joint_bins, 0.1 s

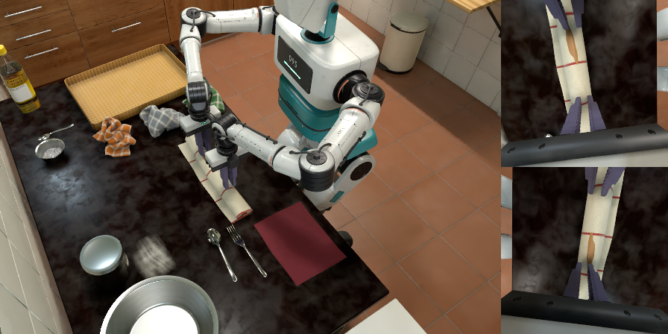R joints 95 19 -102 93 -85 80 -22, 451 -47 810, 0 0 -100, 100 10 0, 15. L joints 93 34 -98 105 90 -83 -15, 436 126 812, 0 0 -100, -100 -8 0, 16. Torso joints 274. Base. Camera 755 910 1897, -29 -57 -77, -89 45 0

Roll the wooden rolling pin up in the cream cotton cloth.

128 127 128 125 128 128 126 30 128 128 128 126 128 128 126 31 128 128 128 128
